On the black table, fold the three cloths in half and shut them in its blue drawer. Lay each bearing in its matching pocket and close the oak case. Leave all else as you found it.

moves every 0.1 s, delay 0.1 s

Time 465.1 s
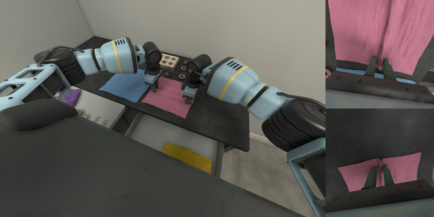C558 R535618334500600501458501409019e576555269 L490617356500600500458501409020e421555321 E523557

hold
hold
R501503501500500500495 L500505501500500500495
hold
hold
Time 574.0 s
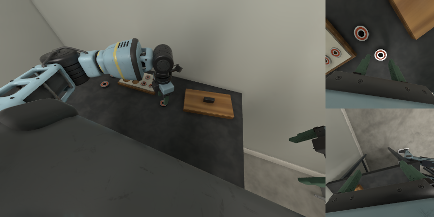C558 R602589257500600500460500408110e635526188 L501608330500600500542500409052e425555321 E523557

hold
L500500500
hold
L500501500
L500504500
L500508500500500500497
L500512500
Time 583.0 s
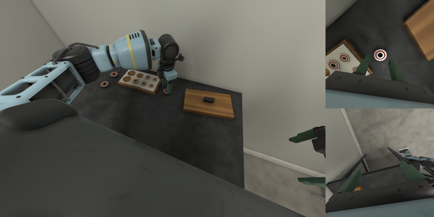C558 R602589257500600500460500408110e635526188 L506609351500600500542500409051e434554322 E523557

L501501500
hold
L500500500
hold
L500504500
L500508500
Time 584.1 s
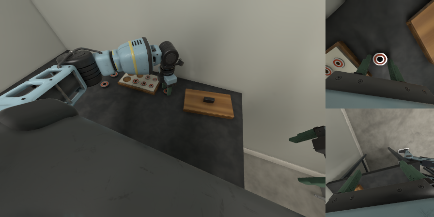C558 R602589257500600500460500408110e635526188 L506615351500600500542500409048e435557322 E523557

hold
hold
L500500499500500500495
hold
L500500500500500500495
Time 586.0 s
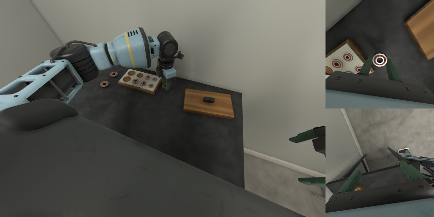C558 R602589257500600500460500408110e635526188 L504606352500600500542500409039e433552322 E523557

L478499516
L472499520
L469499522
L467499523
L466499525
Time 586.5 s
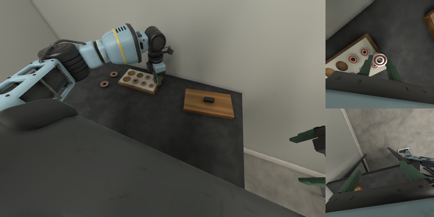C558 R602589257500600500460500408110e635526188 L491605361500600500541500409039e425552322 E523557

L466499525e486494498
L468500523
L470499521
L475500518
L480499515
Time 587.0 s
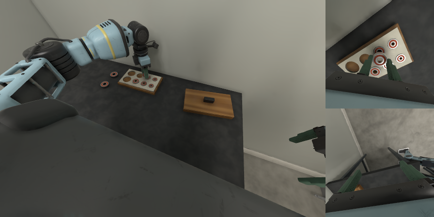C558 R602589257500600500460500408110e635526188 L474605374500600499542499409039e418550321 E523557

L485500511
L490502507
L494504504
L496505503
L497505502
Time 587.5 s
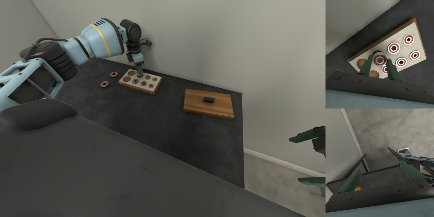C558 R602589257500600500460500408110e635526188 L466606380500600500542500409039e417550320 E523557

hold
hold
hold
hold
L500501500
L500503500
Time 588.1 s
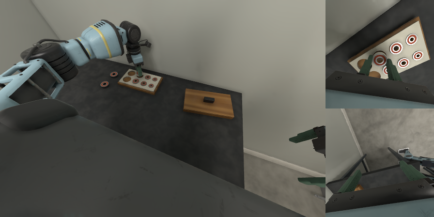C558 R602589257500600500460500408110e635526188 L465607380500600500542500409039e417551320 E523557

L501504500
L501504500
L500504500
L500504500
L500504500
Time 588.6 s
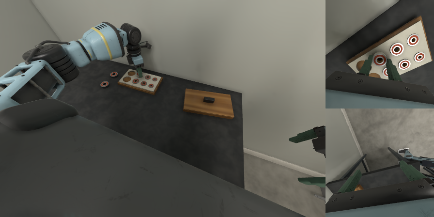C558 R602589257500600500460500408110e635526188 L465610380500600500542500409039e417552320 E523557

L500504500
L500503500
L500502499
hold
hold
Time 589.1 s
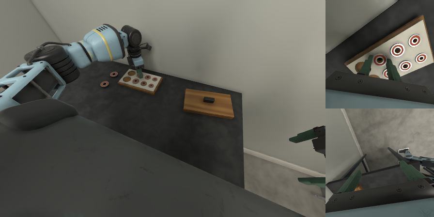C558 R602589257500600500460500408110e635526188 L466611380500600500542500409039e417553320 E523557

hold
L500500500500500500510
L500500500500500500506
hold
hold
hold
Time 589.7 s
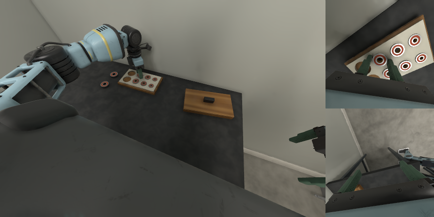C558 R602589257500600500460500408110e635526188 L465611380500600500542500409045e417553320 E523557

hold
L500496501
L499491501
L498489500
L497491500500500500503
L493493501
L487496502
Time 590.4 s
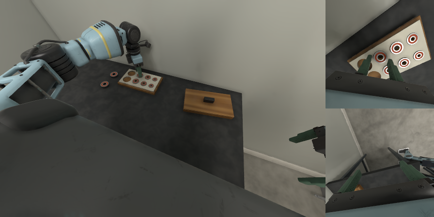C558 R602589257500600500460500408110e635526188 L465607380500600500542500409048e417551320 E523557

L477498504e487496497
L470499504500500500504e482495495
L464499505
L460500506
L458500506
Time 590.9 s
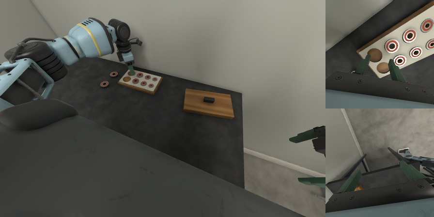C558 R602589257500600500460500408110e635526188 L451606382500600500541500409052e409549318 E523557

L458500506500500501504
L462499505
L466499505
L472500504
L479501503
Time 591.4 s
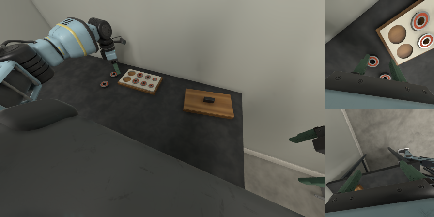C558 R602589257500600500460500408110e635526188 L430606385500600500541500409056e400549315 E523557

L487503502
L492505501500500500503
L496507501
L497507500
L499504500
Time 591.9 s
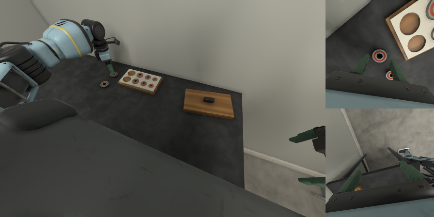C558 R602589257500600500460500408110e635526188 L423608386500600500541500409059e398549314 E523557

L499501500
hold
hold
L500504500
L500508500500500500497e501499501
L501511500
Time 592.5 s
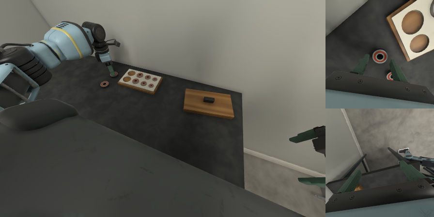C558 R602589257500600500460500408110e635526188 L423610386500600500541500409059e398550313 E523557

L501511500
L500511499
L500507500
L500504500
hold
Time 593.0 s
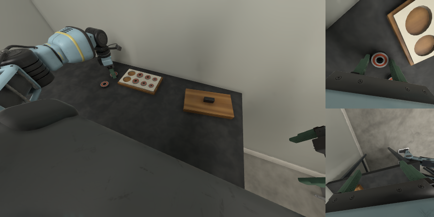C558 R602589257500600500460500408110e635526188 L423615386500600500541500409056e399551314 E523557

hold
L500500500500500500495
hold
L500500500500500500495
L500500500500500500495
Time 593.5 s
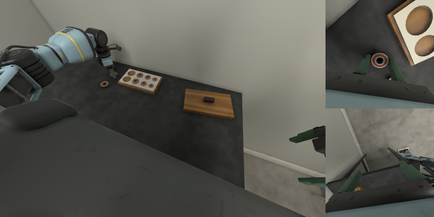C558 R602589257500600500460500408110e635526188 L423615386500600500541500409048e399552314 E523557

L500500500500500500495
hold
hold
L500500500500500500495
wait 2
L501494500
L501488500
L502484500
L502483500
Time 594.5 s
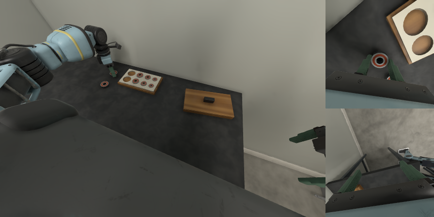C558 R602589257500600500460500408110e635526188 L423612386500600500541500409047e399551314 E523557

L502484500
L504488500
L510493500
L518496500
L527497499
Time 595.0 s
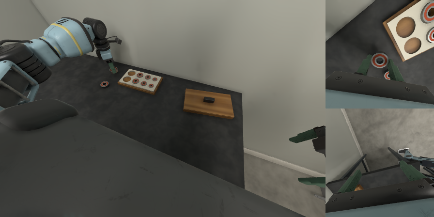C558 R602589257500600500460500408110e635526188 L427606386500600500541500409047e399548314 E523557

L534498499
L538498499
L538499499e519498508
L531499499
L523499499
